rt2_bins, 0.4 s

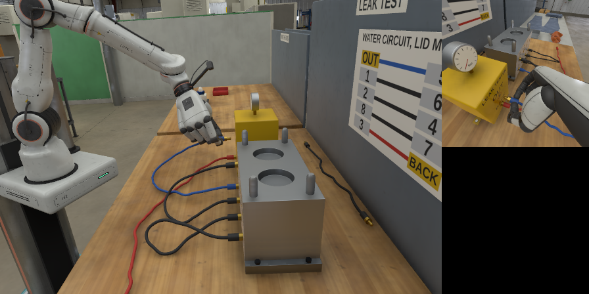R 599 266 103, 35 35 -87, 50 -86 -14, 1, tips 25 50 155, 26 81 157, 9 65 88, -14 62 79, -32 59 72. Base. Camera 1045 -530 464, -45 81 -38, 88 47 -6

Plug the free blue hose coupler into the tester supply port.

0 138 133 127 128 128 128 255 128 128 129 129 127 128 128 127 129 128 128 128 128 128 128 128 128 128
